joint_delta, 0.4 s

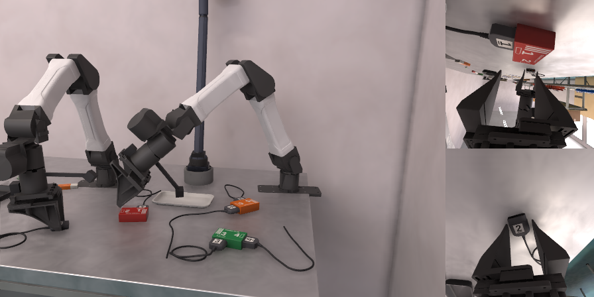R joints -7 21 105 55 88 65, 393 -293 17, 0 4 -100, 95 31 2, 46. L joints 55 27 97 10 69 -19, 319 -154 56, 9 -75 -65, 99 12 1, 68. Camera 1211 153 411, -97 -6 -24, -6 100 1

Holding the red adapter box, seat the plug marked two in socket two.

R416615402608328396500
